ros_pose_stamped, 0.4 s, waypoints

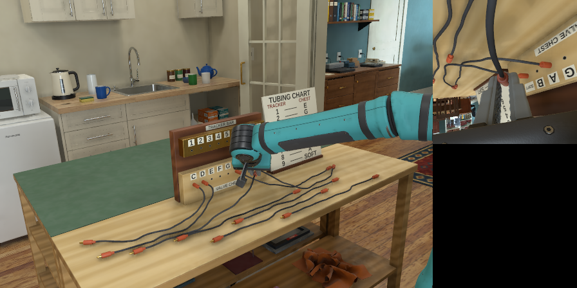R 343 -459 116, -28 -69 -67, 93 -37 -1, 11. Base. Camera 610 638 568, -13 -95 -30, -99 14 -4
pose: {position: {x: 0.3428, y: -0.4594, z: 0.1158}, orientation: {x: 0.755, y: 0.515, z: -0.338, w: 0.226}}
gripper: {position: 0.0112}
base: {forward: 0.0000, left: 0.0000, turn_left: 0.000}

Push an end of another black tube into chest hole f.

pose: {position: {x: 0.4003, y: -0.4998, z: 0.0985}, orientation: {x: 0.571, y: 0.714, z: -0.255, w: 0.315}}
gripper: {position: 0.0000}
base: {forward: 0.0000, left: 0.0001, turn_left: 0.000}
